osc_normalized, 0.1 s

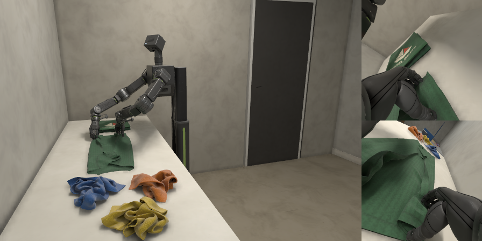R 555 88 818, 0 0 -100, 17 99 0, 66, tips 12 0 105, 17 79 105, 3 79 105, -11 79 102, -23 78 91. L 375 81 816, 0 -1 -100, -14 99 -1, 66, tips 13 0 104, 18 -78 105, 3 -78 105, -11 -78 102, -23 -78 91. Base. Camera 451 1971 1372, -27 -93 -24, -96 28 -2

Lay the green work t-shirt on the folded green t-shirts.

[0.005, -0.001, -0.002, 0.000, 0.000, 0.000, -0.56, -0.001, 0.008, 0.000, -0.001, -0.015, -0.002, 0.000, -0.008, 0.000, 0.000, -0.014, 0.000, -0.003, -0.015, 0.007, 0.000, 0.000, 0.000, 0.000, 0.000, 0.000, -0.57, 0.000, -0.012, 0.000, 0.000, 0.012, 0.000, 0.000, 0.017, -0.001, 0.000, 0.014, 0.000, -0.002, 0.012, 0.003, 0.000, 0.000, 0.000]
